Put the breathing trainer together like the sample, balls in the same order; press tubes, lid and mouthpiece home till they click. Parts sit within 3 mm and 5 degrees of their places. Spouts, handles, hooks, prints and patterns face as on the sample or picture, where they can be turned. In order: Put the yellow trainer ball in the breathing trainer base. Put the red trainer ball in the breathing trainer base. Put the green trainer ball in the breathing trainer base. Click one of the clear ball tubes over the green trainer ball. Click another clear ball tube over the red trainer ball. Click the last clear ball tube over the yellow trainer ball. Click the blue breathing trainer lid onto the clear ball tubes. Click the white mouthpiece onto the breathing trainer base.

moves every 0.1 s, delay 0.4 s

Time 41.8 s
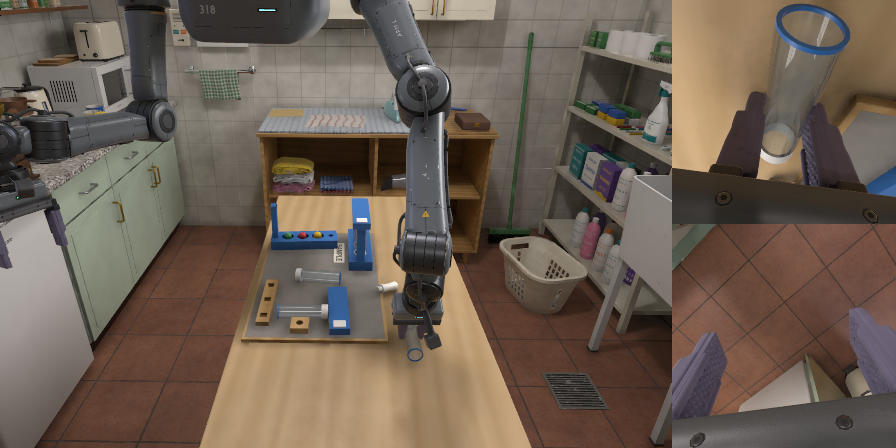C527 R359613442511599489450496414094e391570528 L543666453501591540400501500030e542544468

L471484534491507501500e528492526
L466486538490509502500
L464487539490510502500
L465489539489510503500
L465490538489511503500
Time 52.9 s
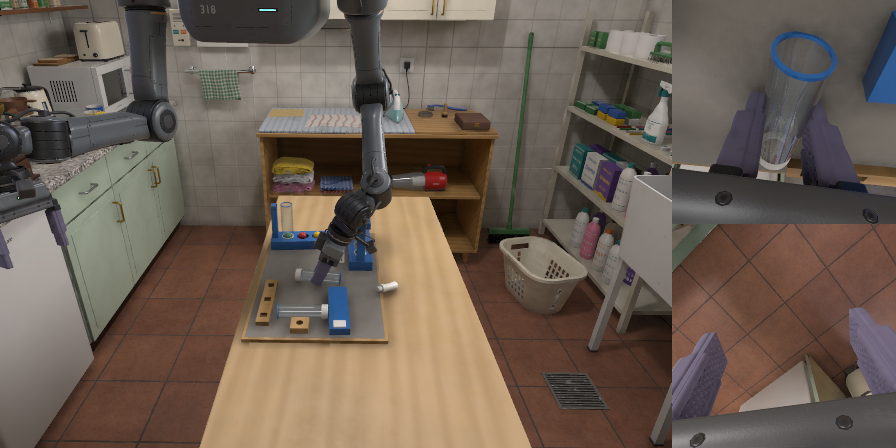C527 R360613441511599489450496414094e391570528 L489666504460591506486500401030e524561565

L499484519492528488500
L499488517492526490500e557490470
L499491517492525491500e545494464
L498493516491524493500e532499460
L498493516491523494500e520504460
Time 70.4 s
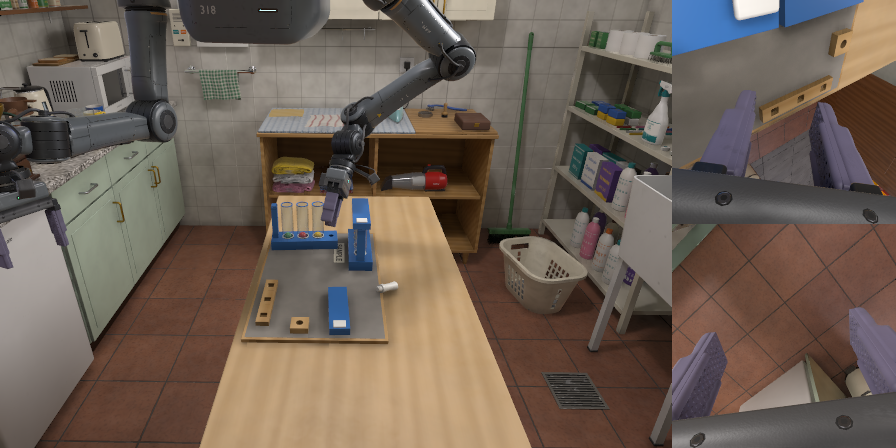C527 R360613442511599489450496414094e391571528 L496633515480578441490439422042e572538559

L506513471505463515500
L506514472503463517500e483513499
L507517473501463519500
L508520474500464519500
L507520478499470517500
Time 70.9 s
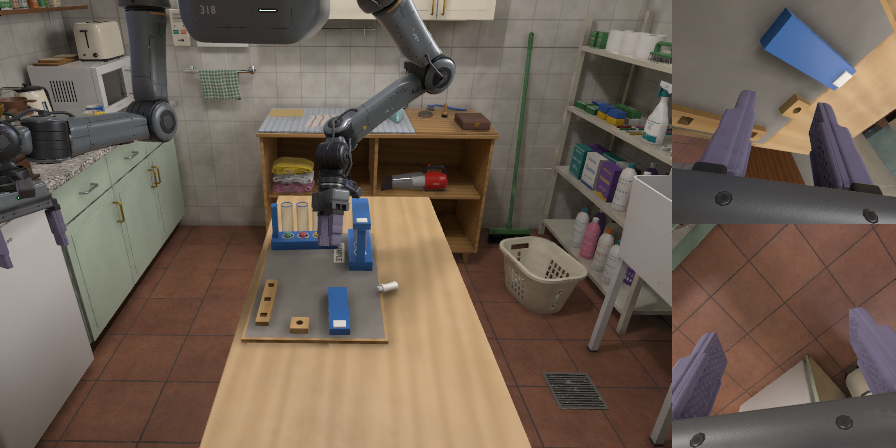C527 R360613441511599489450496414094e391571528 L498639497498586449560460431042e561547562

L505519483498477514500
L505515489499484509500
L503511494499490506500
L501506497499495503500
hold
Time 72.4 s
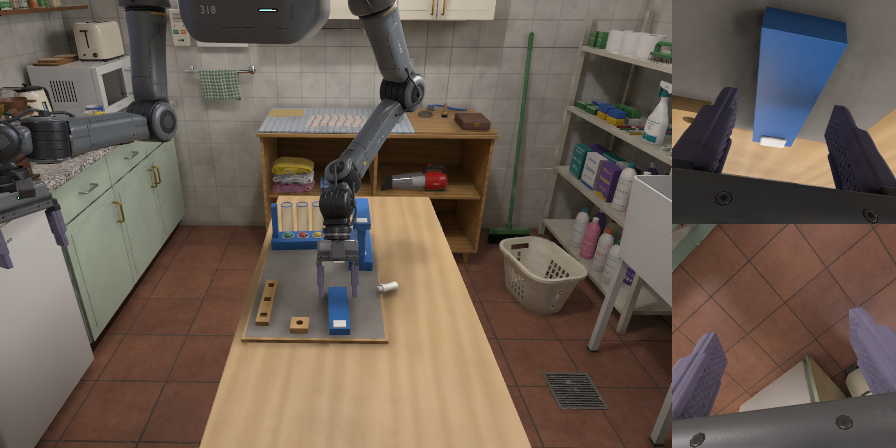C527 R360613441511599489450496414094e391571528 L503663477502586450600500504067e544558560

hold
L500499500500500500460
L500499500500500500460
L500500500500500500460
hold
L500500500500500500460
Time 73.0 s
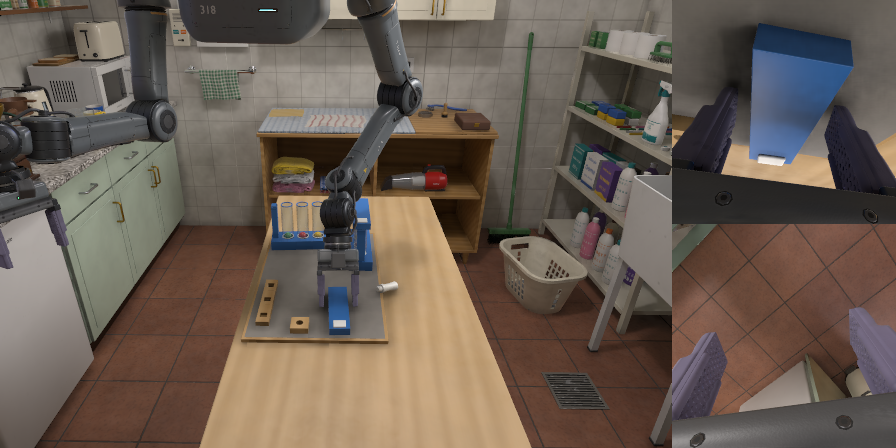C527 R360613442511599489450496414094e391571528 L503667476502587450600500503067e542560557

L500500500500500500460
L500500500500500500490
L500500500500500500490
L500500500500500500490
hold
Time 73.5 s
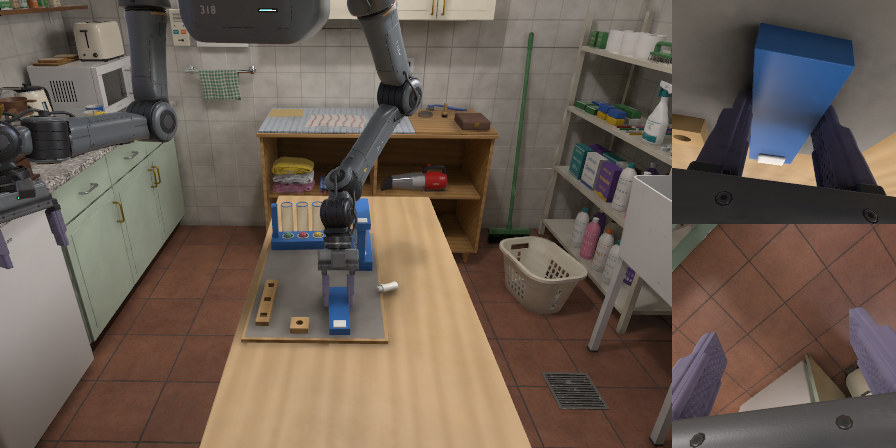C527 R360613442511599489450496414094e391571528 L503666476502587450600500503045e542560557

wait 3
L498490503500501500500
L497480508500503500500
L494473520501508500500
L490470530502513500500
L488471536503517500500
L486474539503520500500e531475507
L485477541502523499500e530476502
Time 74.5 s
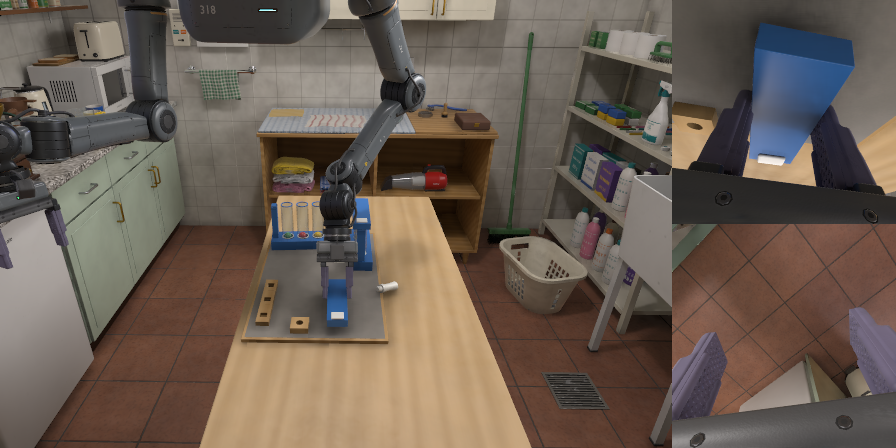C527 R360613441511599489450496414094e391570528 L502661478500587451600500499045e544558560

L485479542502525499500
L485479542502527499500
L485480543501528499500
L484480544500528500500
L484480544500529501500
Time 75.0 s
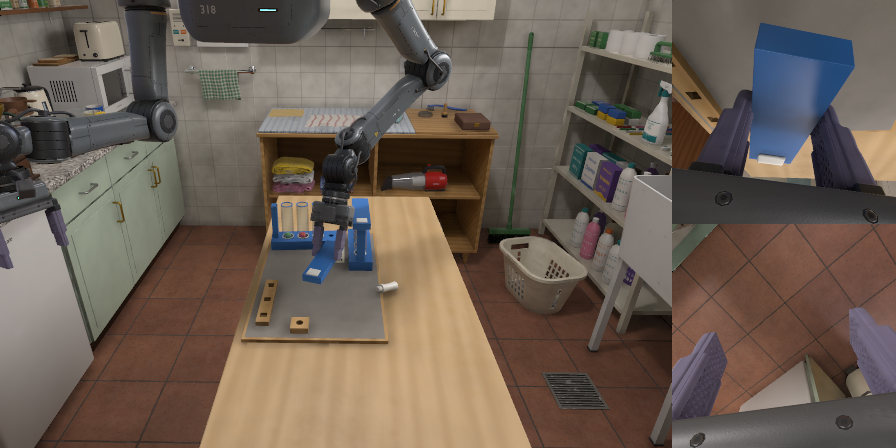C527 R360613442511599490450496414094e391570528 L495645500483589459592499462045e560545565

L485481544500529501500
L486484545499529501500
L485488547499528502500e512493487
L486492546499526503500e510499483
L489497539499522503500
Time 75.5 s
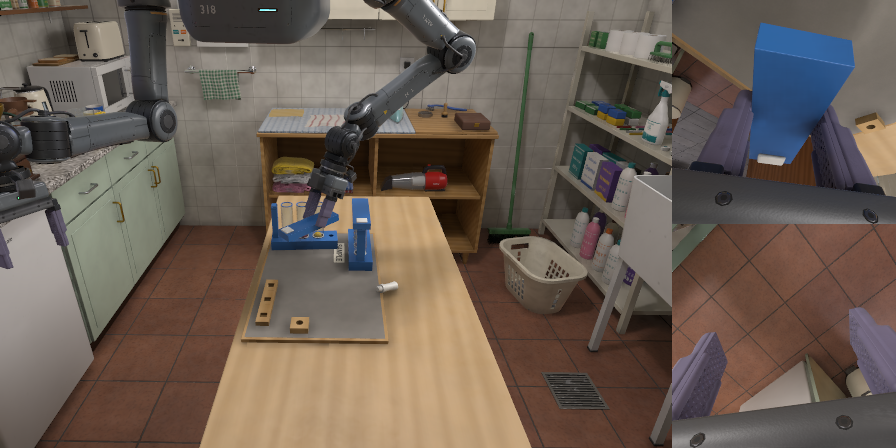C527 R360613442511599490450496414094e391570528 L486634524465590474559499419045e573533563

L491500532500516503500
L493501522500511503500
L496502514500507502500
L498501507
L499500502501501500500
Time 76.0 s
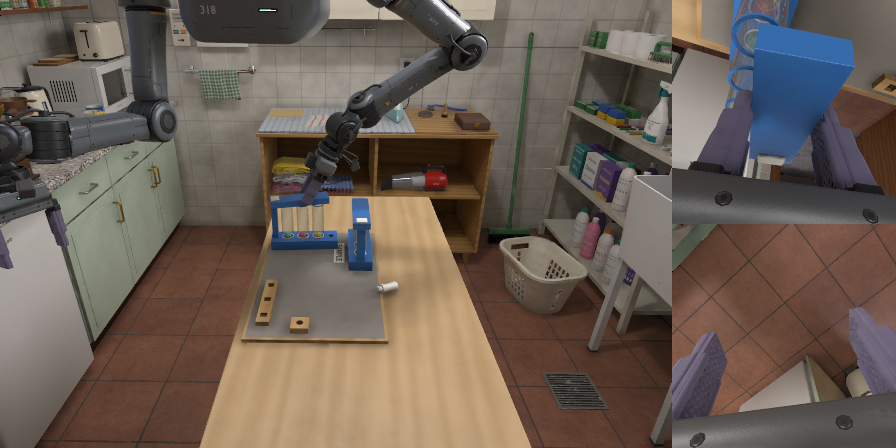C527 R360613442511599489450496414094e391571528 L479629548453588492515499401045e579530557

hold
hold
L500503499
L500505499
L501507500
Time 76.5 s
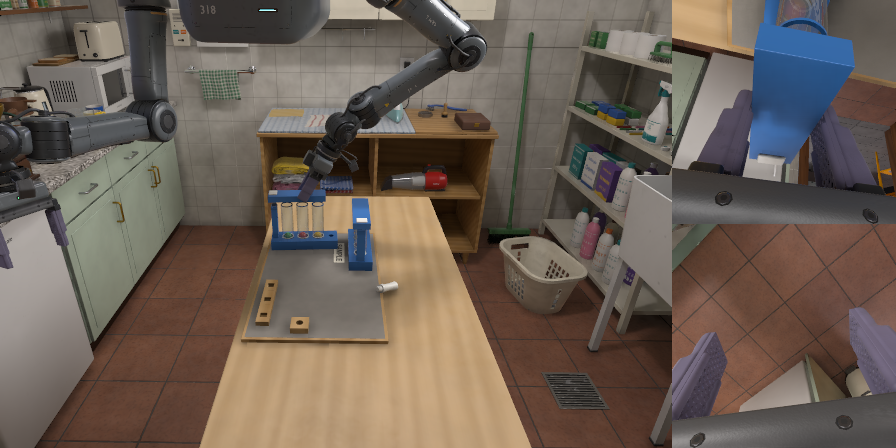C527 R360613442511599489450496414094e391570528 L477630554450587497505500400045e578531557

L501509500499500500500
L500509500
L500507501
L500504500
hold
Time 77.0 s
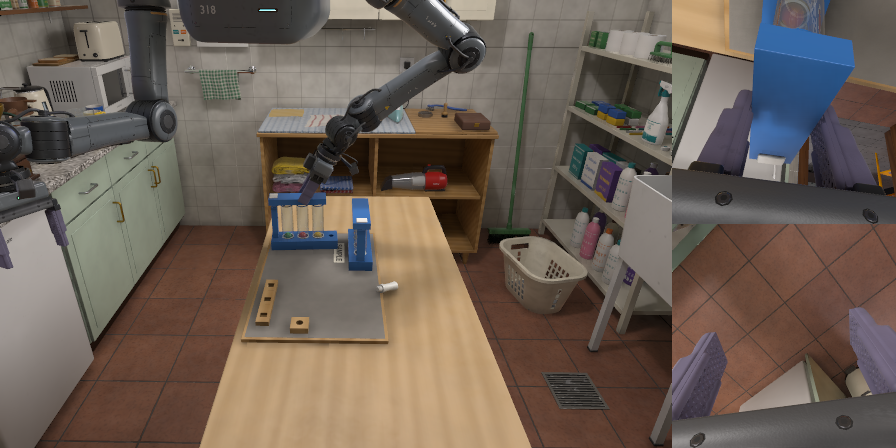C527 R360613441511599489450496414094e391570528 L477632553450587497505500400045e578532557

hold
hold
hold
L500503499
L501506499
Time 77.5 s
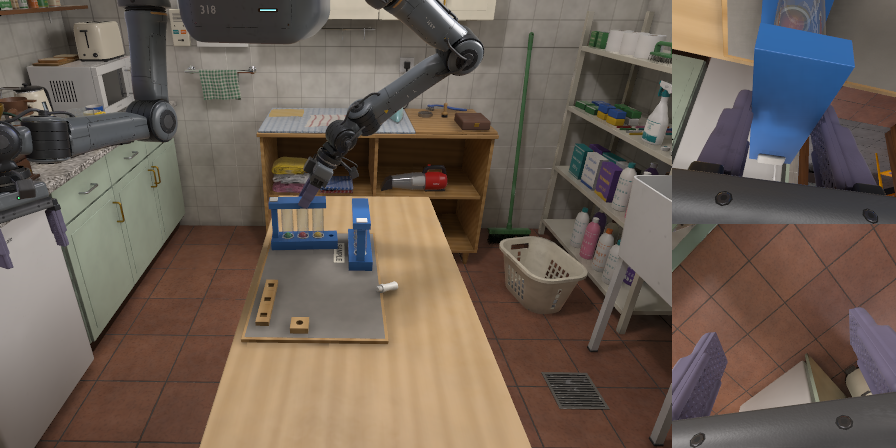C527 R360613442511599489450496414094e391570528 L477635554450587497505500400045e577533557

L501509498499500499500
L502511498
L502512498
L502513498
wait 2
L501507498
L500502499499499500500
L500500500499498500500
L500498501499495500500
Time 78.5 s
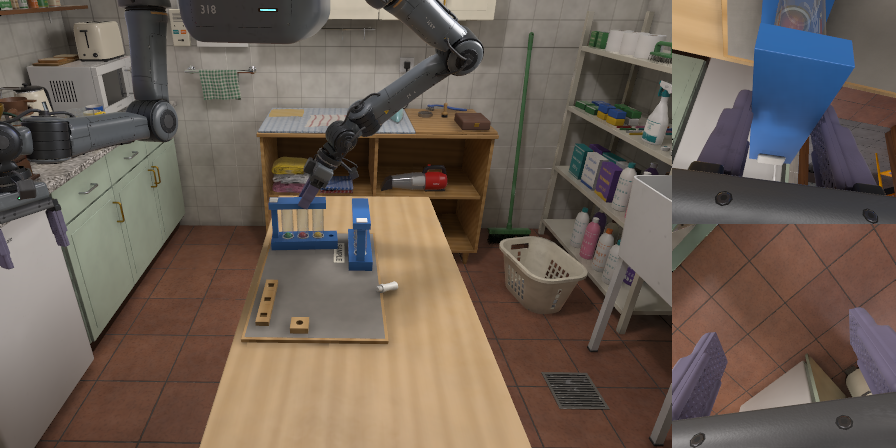C527 R360613442511599490450496414094e391570528 L477635554450587497505500400045e577533557

L500497502500490500500
L499497504500486500500
L499499504500486500500
L499500504500488500500e494500508
L499501502500493500500e497504499
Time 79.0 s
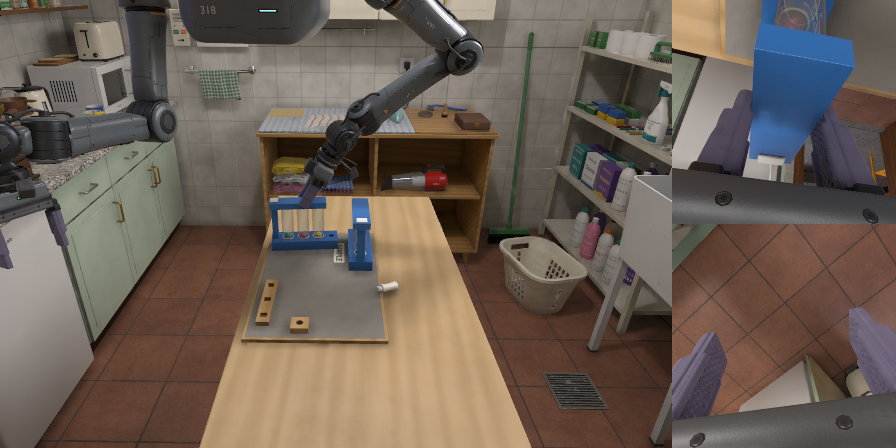C527 R360613441511599489450496414094e391571528 L477635553451587494509499400045e576533558

L500503500500497500500
L500501500500499501500
hold
hold
hold
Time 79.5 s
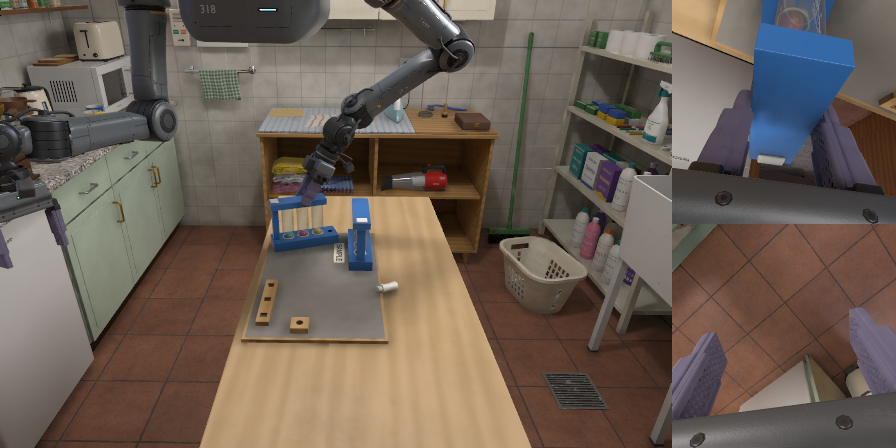C527 R360613442511599489450496414094e391570528 L477635555453587484531499405045e573533564

L500501500500500500510
L500501500500500500509
hold
hold
L502495499
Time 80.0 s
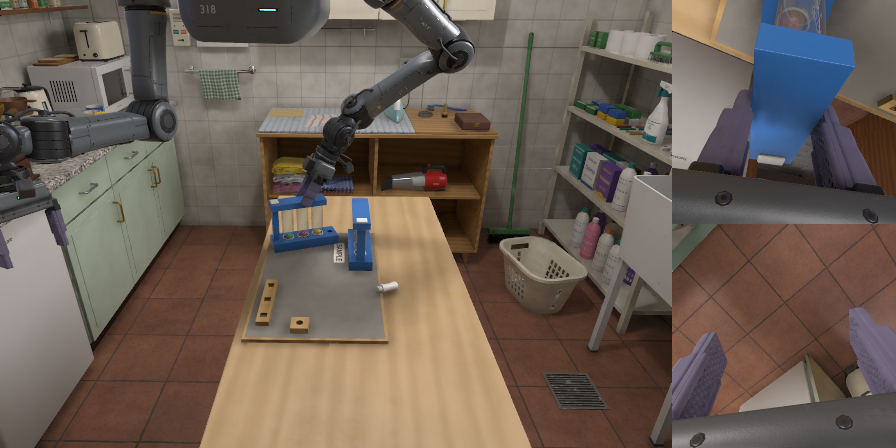C527 R360613442511599489450496414094e391570528 L477635555453587484532499405045e573533564

L505485499
L512479491500498501500e518489482
L521478477499496503500e526487467
L527482464498495503500e528483463
L529488461499495503500e524481465
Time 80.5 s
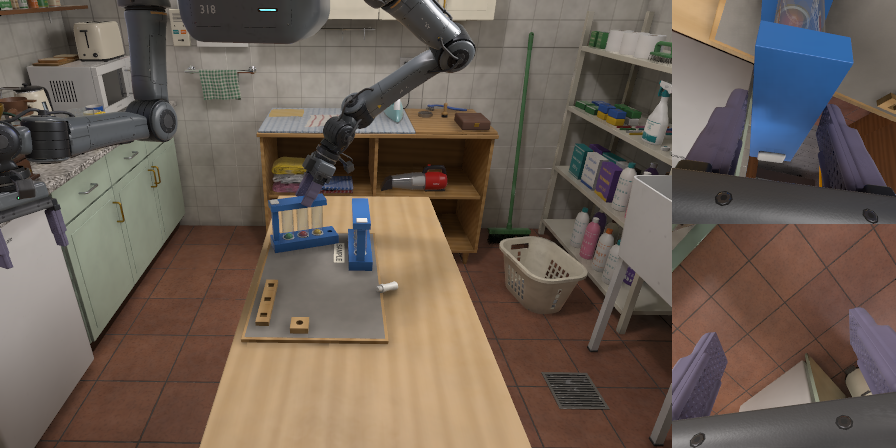C527 R360613442511599489450496414094e391570528 L478633555453587484532499405054e573532564

L528492460499495504500
L528494458498494504500
L529496458498494504500
L529498458498495504500
L529500458498494504500
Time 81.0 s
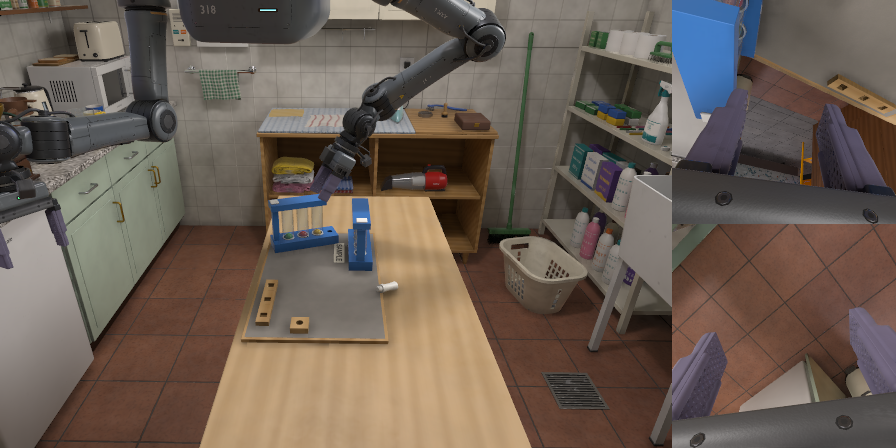C527 R360613442511599489450496414094e391570528 L491624539450584478539499408054e586524548

L529503458498494504500
L529509461497494504480
L529516464497494505500
L529524469497494504500
L528532476498495503500
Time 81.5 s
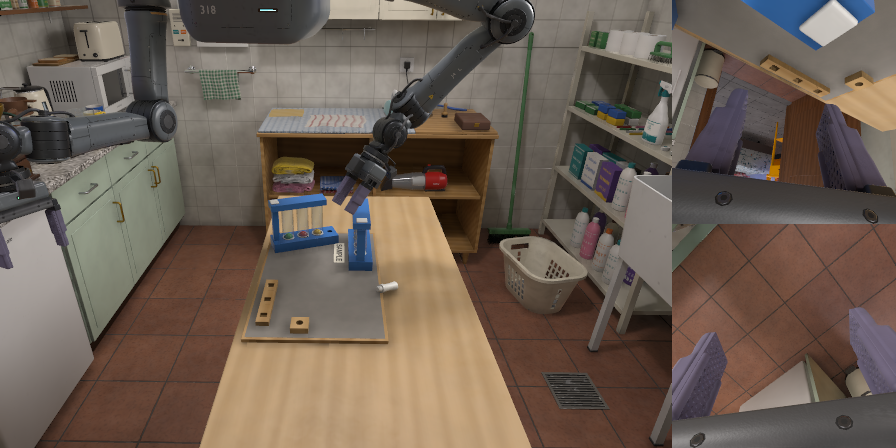C527 R360613441511599489450496414094e391571528 L507623516447579470549500413054e594513530

L526537483499497502500
L525541489499498501500
L522539493
L517533497500499500500
L512524498
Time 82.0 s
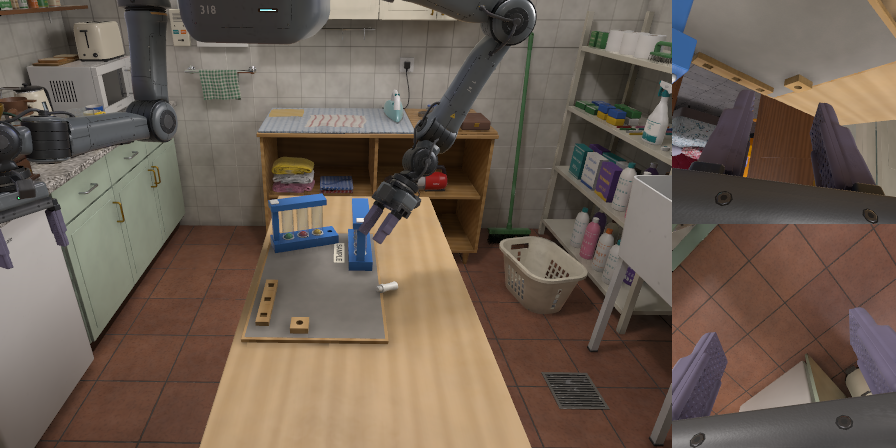C527 R360613441511599489450496414094e391571528 L523635499444573461558500418037e594514527

L508516499
L504510499
hold
hold
hold
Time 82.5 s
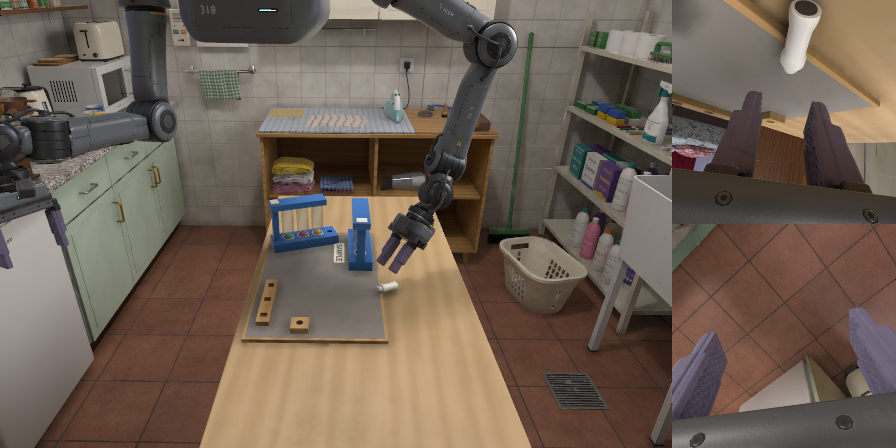C527 R360613442511599489450496414094e391571528 L533653496444572459559500419034e588527532

L501509501500499500500
L502518502
L500523502500499500500
L501523500
L500518500
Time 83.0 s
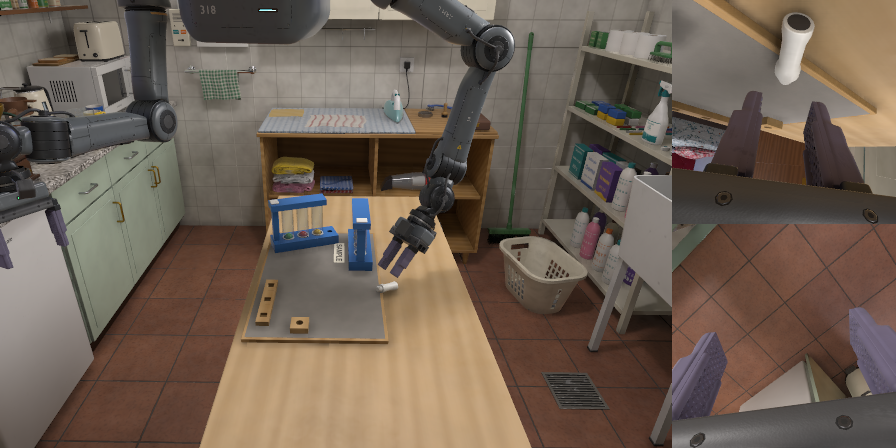C527 R360613441511599489450496414094e391571528 L533655495445572459559500420034e587529533

L500511500
L501505500
hold
hold
L500500500500500500480
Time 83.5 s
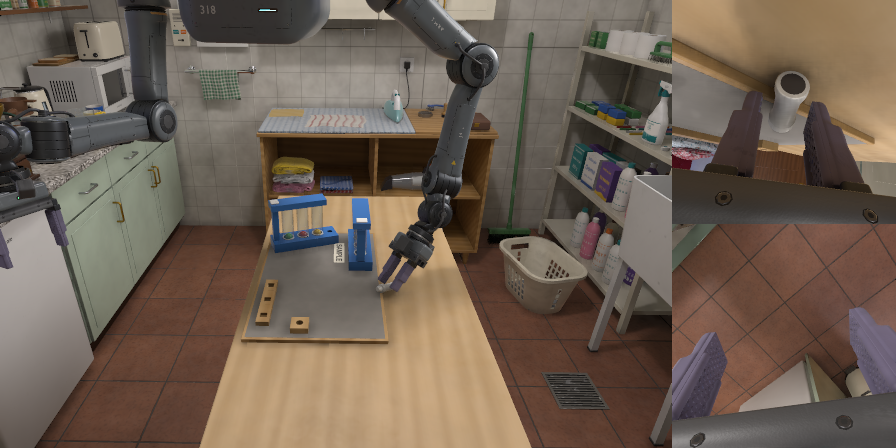C527 R360613442511599489450496414094e391571528 L534667496445572458560500420034e579540535

hold
hold
hold
hold
hold
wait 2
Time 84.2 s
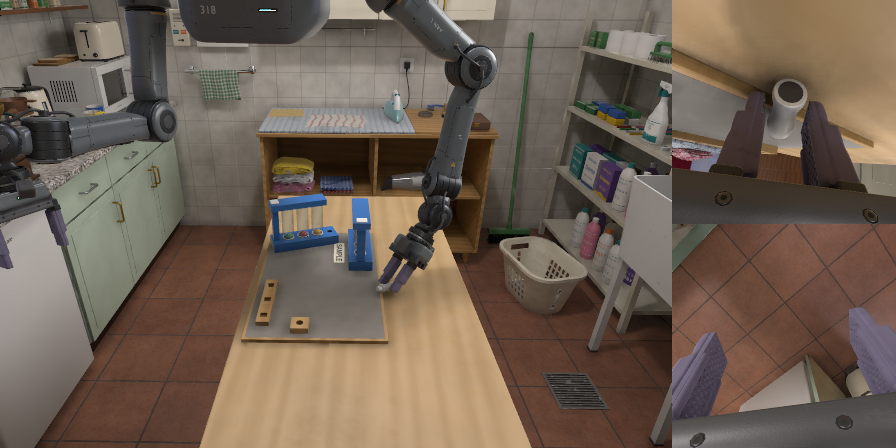C527 R360613442511599489450496414094e391571528 L534667496445572458560500420023e579540535

L500490504502503498500
L501479511504509494490
L503474522506518489500
L503475532508525485500
L505479540507529483500
L507483543505531482500
L507487546503532482500
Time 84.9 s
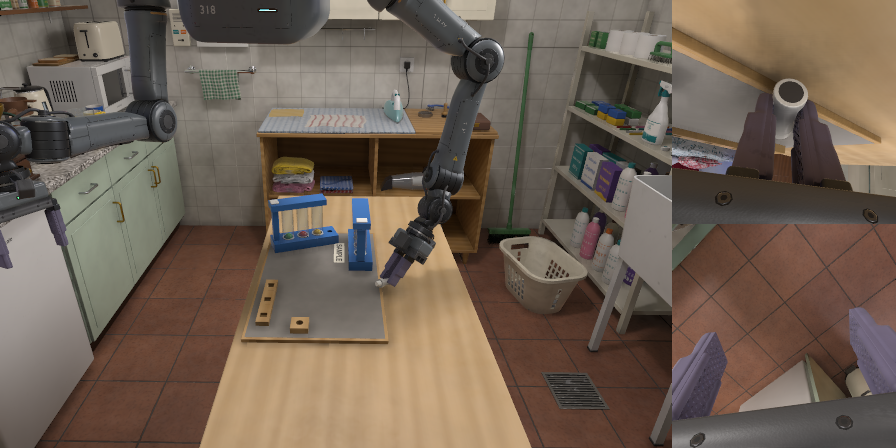C527 R359613442511599489450496414094e391570528 L534663498446576464555500417018e584534533

L507489546501533482500
L507491547498534483500
L506492546496534483500
L503493545493534484500
L500494543492535486500
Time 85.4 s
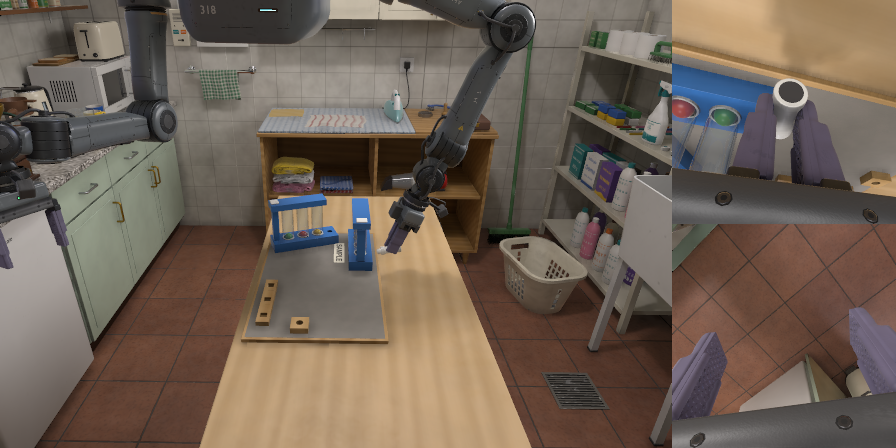C527 R360613441511599489450496414094e391571528 L537651520465594498503499400017e593517522

L497494541491534488500e490521526
L493494537489532490500
L490494533487533491500
L486494533486534492500
L481495529484534493500
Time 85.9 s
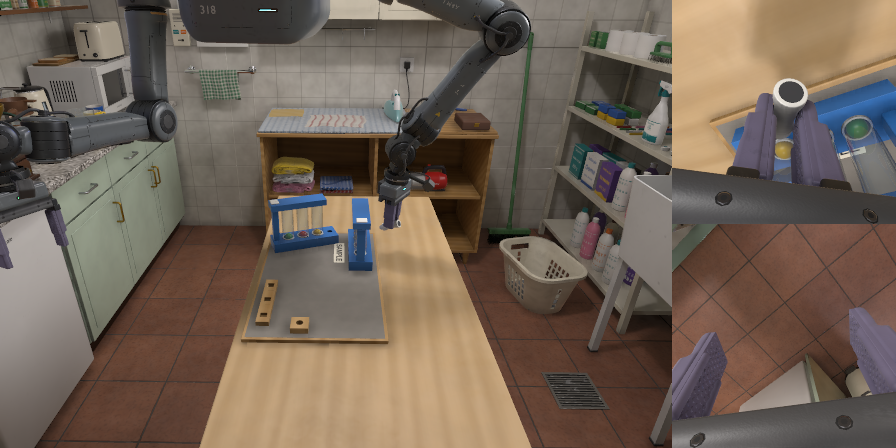C527 R360613442511599489450496414094e391571528 L539647545497600502440500420017e592519529

L477495524482534495500
L472497517481534498500e470513542
L469498510480532500500e472504542
L467500503480529502500e474506531
L465502497479528504500e476511519
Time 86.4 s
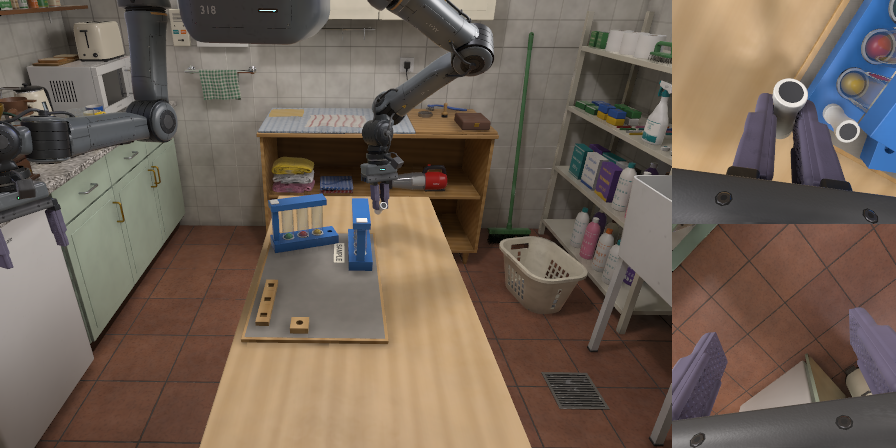C527 R360613442511599489450496414094e391571528 L533643564506597477404500472017e580533549

L463505490479526507500e478511515
L462507488480524510500e478513509
L466509488482521510500
L471510487486517509500
L478510490490513508500
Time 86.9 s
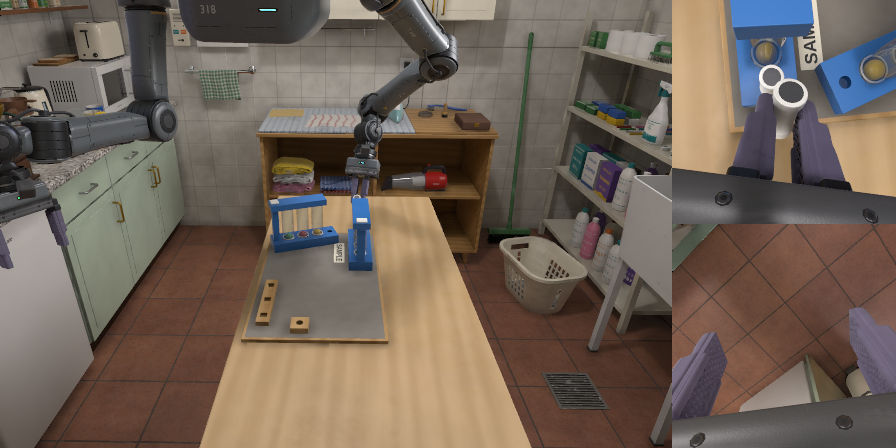C527 R360613442511599489450496414094e391570528 L515643569482581444405500531017e565539568

L486509493494509506500
L492505496497505503500
L497502498
hold
hold
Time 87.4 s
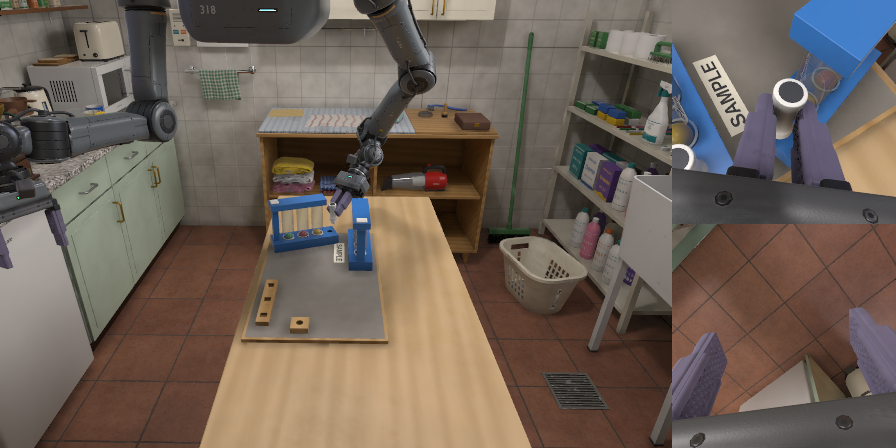C527 R360613441511599489450496414094e391570528 L498648562447555435423500563017e552548569

hold
L501502500499499501500
L502505500
L501507500e489502508
L501509500e488502508
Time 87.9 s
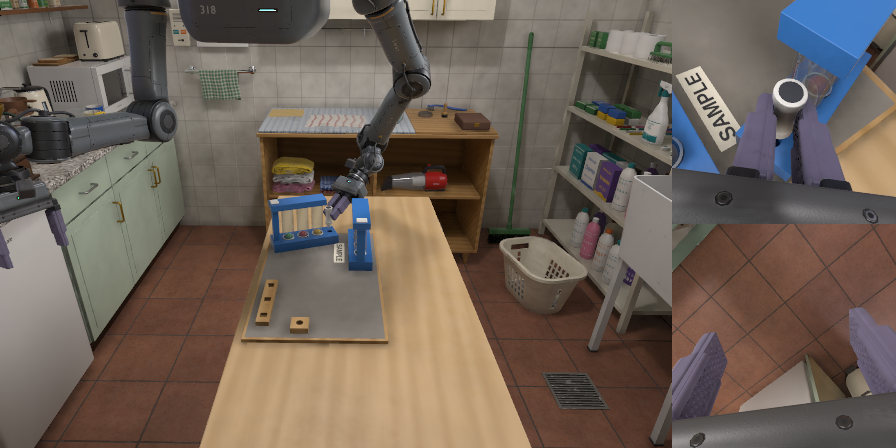C527 R360613442511599489450496414094e391571528 L496649561443552436426500567017e550550568

L501510500500500500500e486504506
L500509500
L500505500
hold
hold
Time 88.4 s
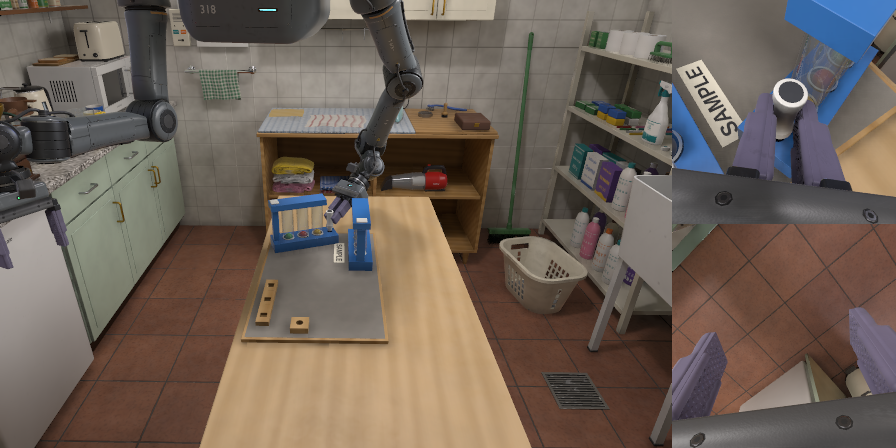C527 R360613442511599489450496414094e391570528 L496653561443551435425500566017e545551571

L500504500
L500506500
L501508499
L501510498502499499500
L501510498
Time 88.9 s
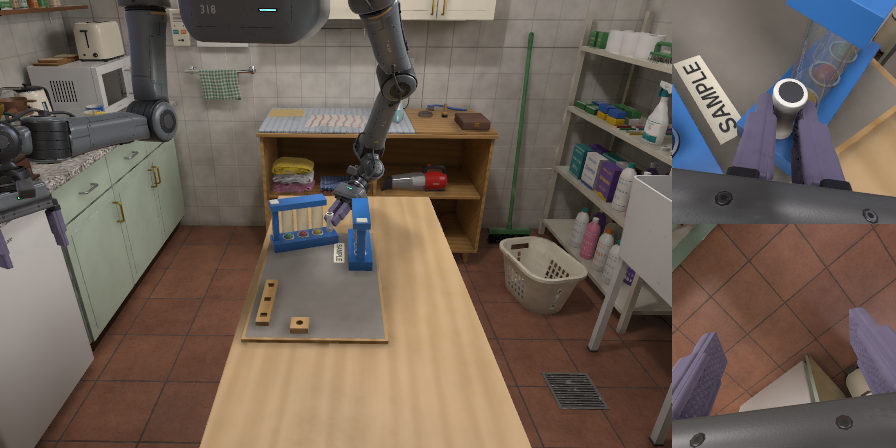C527 R360613442511599489450496414094e391570528 L496654562443550435425500566017e541552572

L501509498
L501510498
hold
hold
L501505499
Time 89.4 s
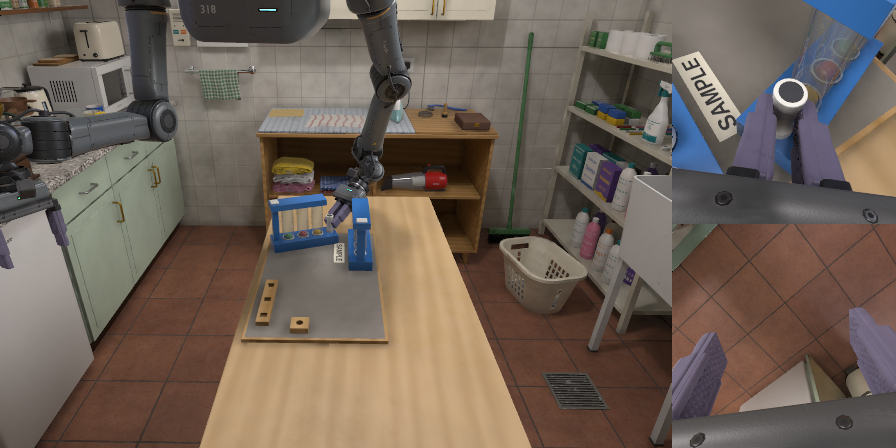C527 R360613442511599489450496414094e391570528 L496656561443549435425499566017e537553573

L501502500502500498513
L501501500501500499500
hold
hold
hold
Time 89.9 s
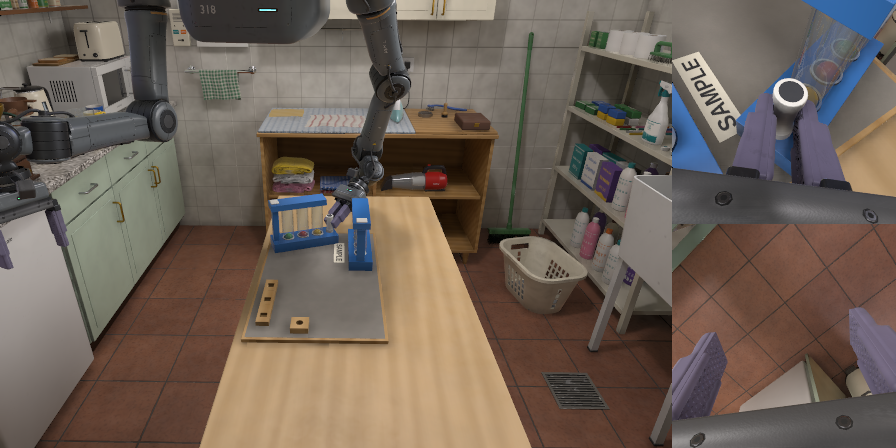C527 R360613442511599489450496414094e391571528 L496656561443550435425500566017e537553573

hold
L500499501
L502491503501500499500
L505481506502500497500
L509473509505500495500
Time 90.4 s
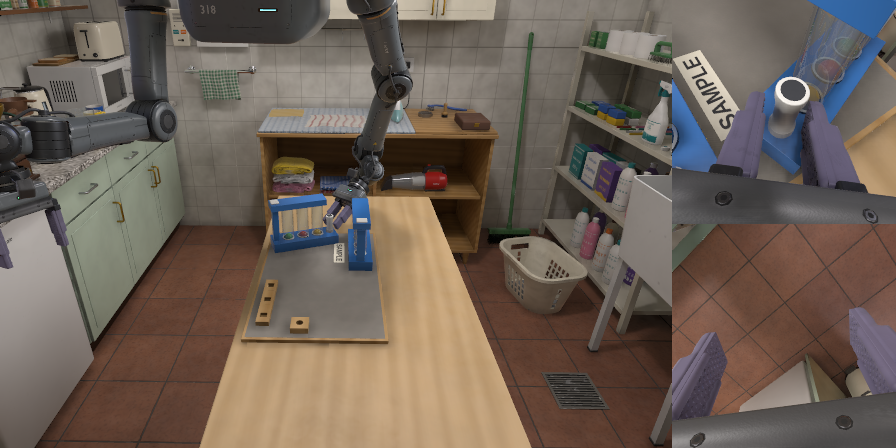C527 R360613442511599489450496414094e391570528 L497656561443550435425500566030e538553573

L510467511509500493500
L510462512511500491500
L510459512513500489500
L508462511513500490500e535475481
L507469509511500491500
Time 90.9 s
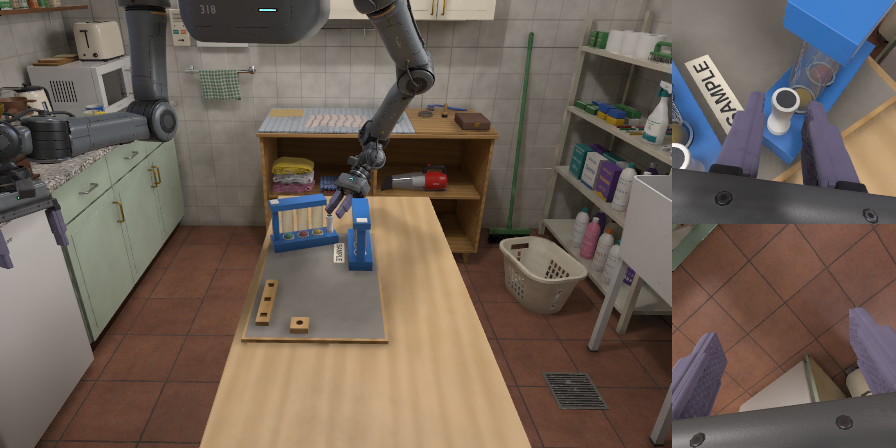C527 R360613442511599490450496414094e391570528 L499647564447558438425500566030e552548569

L505478506508500493500
L503485504505500496500
L501491502503500498500
hold
hold
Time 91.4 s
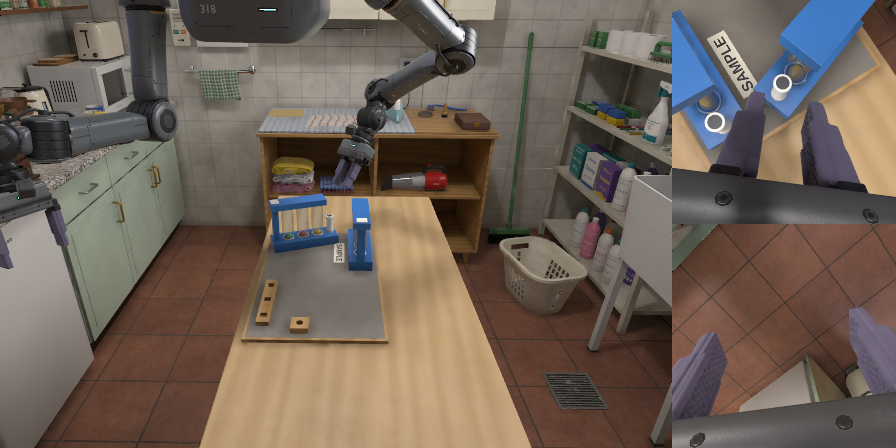C527 R360613441511599489450496414094e391570528 L505627571460580454425500566030e575533559

hold
hold
hold
hold
hold
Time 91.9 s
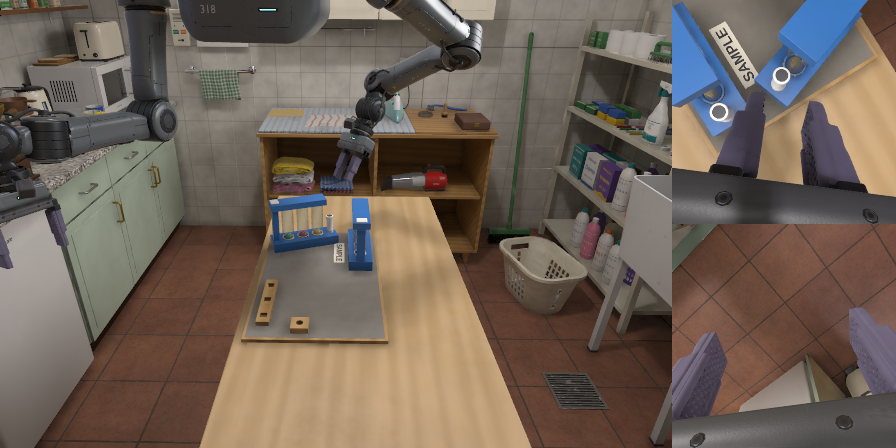C527 R360613442511599489450496414094e391570528 L505624572462582458425499566030e578530558

hold
hold
hold
hold
hold
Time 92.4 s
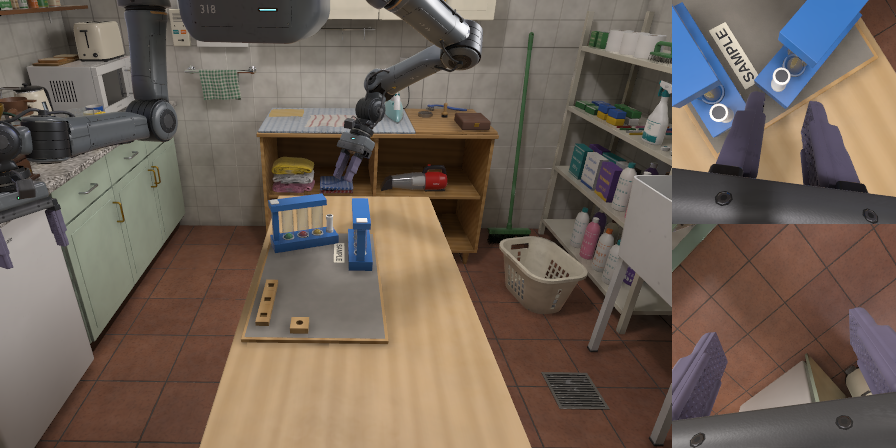C527 R360613442511599489450496414094e391570528 L505624572462582458425499566030e578530558

done
